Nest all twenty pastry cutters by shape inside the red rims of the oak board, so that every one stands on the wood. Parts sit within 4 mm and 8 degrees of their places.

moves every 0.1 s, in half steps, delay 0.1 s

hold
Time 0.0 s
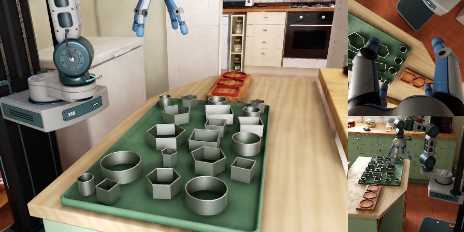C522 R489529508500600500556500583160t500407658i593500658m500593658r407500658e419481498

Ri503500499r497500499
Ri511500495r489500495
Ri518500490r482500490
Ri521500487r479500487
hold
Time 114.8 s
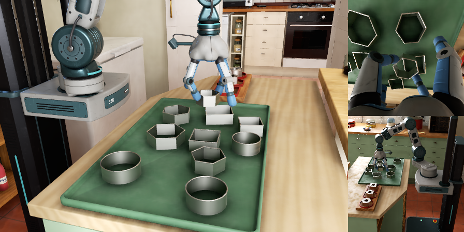C522 R525569470499600499584501555055t500463657i597500656m500537657r402500656e461472471

R544500620500494498500
R544500619500494500500
R548500620502494500500
R546500619502494500500
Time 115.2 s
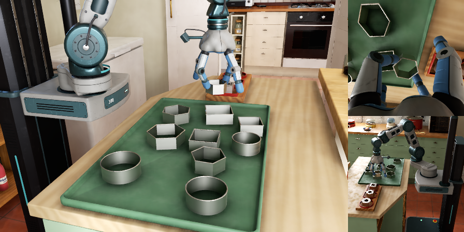C522 R535569496499600499581501558055t500463657i597500656m500537657r402500656e471475481

R545498617500494498500
R546500619500494498500
R546502621502492499500
R544500619502492499500
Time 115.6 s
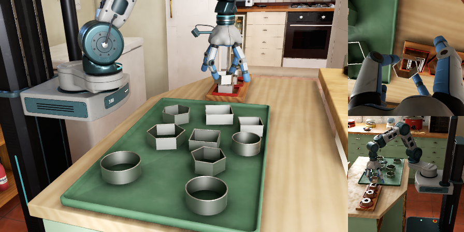C522 R545569522500600500578500562055t500463657i597500656m500537657r402500656e483478494

R542500610500494500500
R537502598500496500500
R530506578500496498500e533528548
R520506552
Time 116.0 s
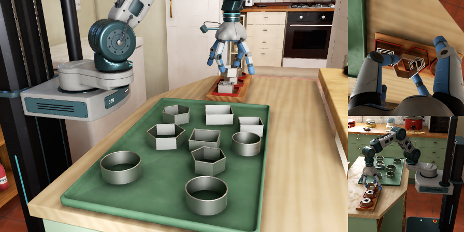C522 R552570543499600499576501565055t500463657i597500656m500537657r402500656e493484508

R512504532500498498500
R508504518
hold
R500500500
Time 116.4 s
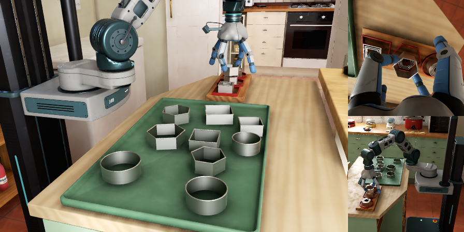C522 R554571547500600499575501566055t500463657i597500656m500537657r402500656e495486511

hold
hold
hold
hold
hold
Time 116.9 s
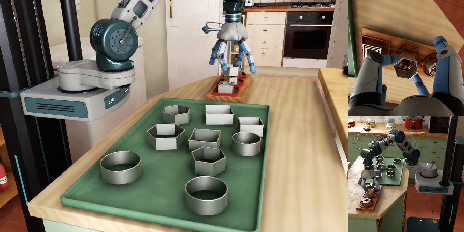C522 R554571547500600500575500566055t500463657i597500656m500537657r402500656e495486511

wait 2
R500510500502500500500
R500522500
R500536498
R500542500500498500500
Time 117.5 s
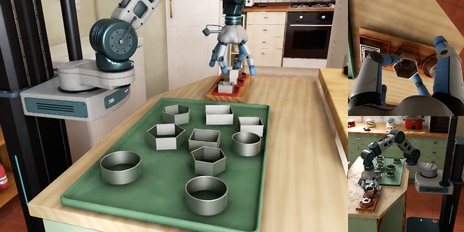C522 R554575547500600500575500566055t500463657i597500656m500537657r402500656e496487511

R500536500
R500522500
R500510500
hold
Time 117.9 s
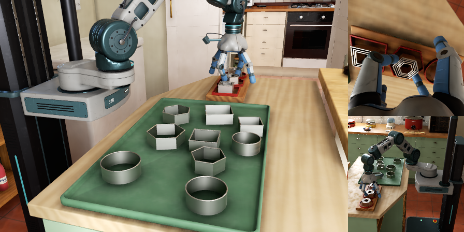C522 R554580547500600500575500566055t500463657i597500656m500537657r402500656e497489512

R500500500
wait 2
Rt500504499m500493498
Rt500499500m500499500
Rt500498500m500502500
Rt500496500m500504500
Rt500490500i508500496m500510500r492500496
Ri514500492r483500490
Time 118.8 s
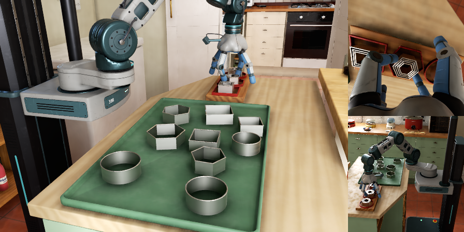C522 R554580547500600500575500566062t500459657i597500656m500540658r402500655e497489512

Rt500495500i519500489r482500489
Ri515500490r483500488
R500490500i511500492
R500472500i508500493r493500494
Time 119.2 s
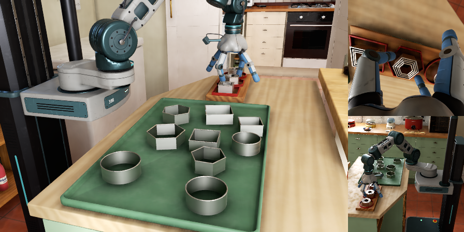C522 R554580547500600500575500566077t500452657i616500644m500548658r382500643e497488512

R497462487500504500500i506500495r496500496
R492466467500510500500
R483476438500520500500i502500498r498500499
R476488407500530500500
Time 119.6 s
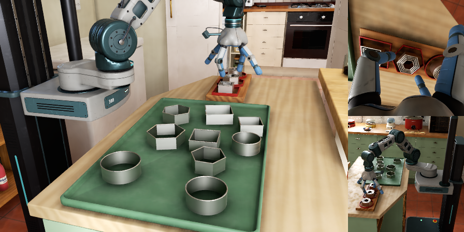C522 R553573543500600500578500562077t500452657i623500639m500548658r377500638e493484506

R469496385500538500500
R466500374500540500500
R465500371500542502500
R465500369500542502500
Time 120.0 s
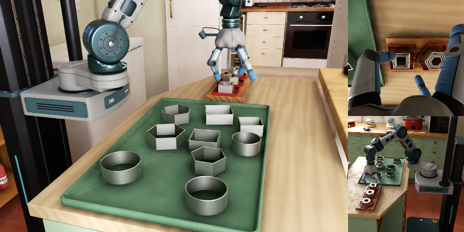C522 R547573518501600501592499539077t500452657i624500638m500548658r376500638e483478491

R465500369500542502500
R465500369500542502500e453494434
R465500369500542502500e458496440
R465500369500542500500
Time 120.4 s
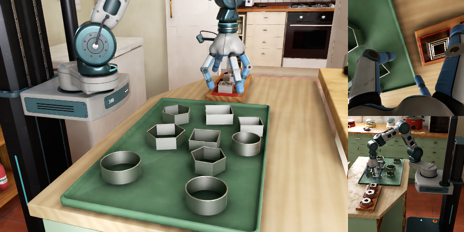C522 R539573490500600500600500508077t500452657i624500638m500548658r376500638e474476478

R467500372500542500500
R465500371500542502500
R465498369500542502500
R467500370498542500500
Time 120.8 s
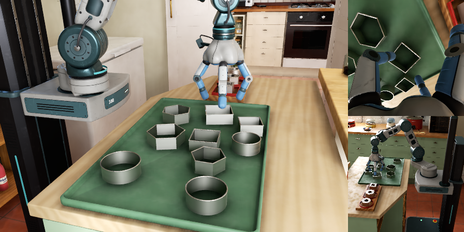C522 R532573463500600501597500477077t500452657i624500638m500548658r376500638e467475467

R467500370498542500500
R465500369500542500500
R465500369500542502500e487514447
R465500371498542501500e489520446
